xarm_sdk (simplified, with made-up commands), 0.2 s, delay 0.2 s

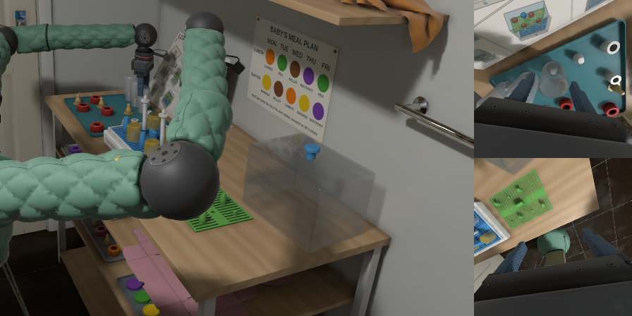R 600 -130 313, 0 0 -100, 0 -100 0, 110. L 624 717 93, 0 0 -100, -42 -91 0, 69. Camera 257 -1306 798, 33 85 -42, 94 -31 10
right.set_servo_cartesian([599.6, -129.6, 312.8, -179.9, -0.1, 0.0])
right.set_gripper_position(850)
left.set_servo_cartesian([624.5, 716.8, 93.1, -179.8, 0.1, -25.0])
left.set_gripper_position(534)

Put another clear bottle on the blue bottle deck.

right.set_servo_cartesian([599.8, -129.5, 312.7, -179.9, 0.0, 0.0])
left.set_servo_cartesian([624.5, 717.4, 92.9, -180.0, 0.2, -24.9])
left.set_gripper_position(87)
